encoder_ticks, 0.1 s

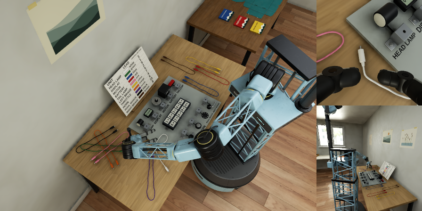R joints -21 92 -58 70 -144 -60 -5, 742 -253 69, -36 -49 -79, -91 37 19, 23, tips 0 -24 158, 30 125 157, 0 22 160, -30 124 157. Torso joints 743. Base. Camera 995 439 1657, -27 -45 -85, -86 51 0
1809,3100,1391,2841,412,1366,1994,23,0,-24,158,30,125,157,0,22,160,-30,124,157,743,0,0,2048

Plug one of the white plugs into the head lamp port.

1781,3139,1353,2833,427,1365,1981,23,0,-25,158,30,125,157,0,22,160,-30,125,157,743,0,0,2048
